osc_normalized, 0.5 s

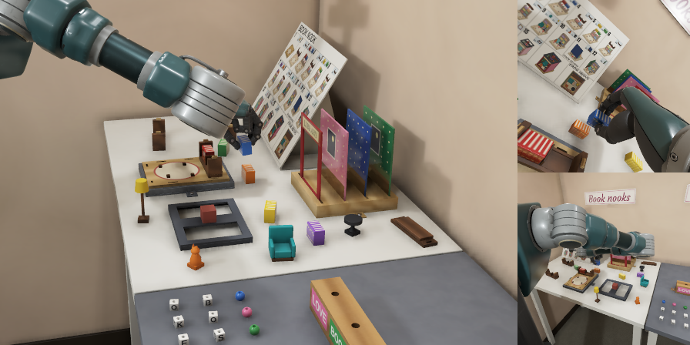R 526 -184 902, 30 -13 -95, 85 -43 32, 18, tips 15 31 124, 24 64 125, 7 64 125, -10 42 56, -22 42 51. Base. Camera -440 -1279 1462, 62 67 -40, 74 -68 1

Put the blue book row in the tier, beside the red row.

[-0.258, 0.326, 0.033, 0.012, 0.016, 0.017, 0.94, 0.000, 0.000, 0.000, 0.000, 0.000, 0.000, 0.000, 0.000, 0.000, 0.000, 0.000, 0.000, 0.000, 0.000, 0.000, 0.000, 0.000, 0.000]
